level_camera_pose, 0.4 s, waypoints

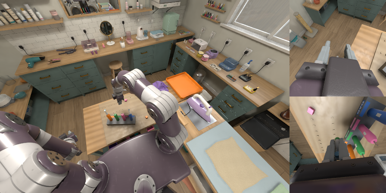R -215 697 442, -13 99 -6, 51 1 -86, 13. L -508 651 157, -68 57 47, 67 22 71, 44. Base. Camera 867, 0 81 59, 100 0 0
R446674361487599494551501414013 L373663289432557547567522571044 B500500500

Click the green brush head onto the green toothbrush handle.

R441666346495599487592500461000
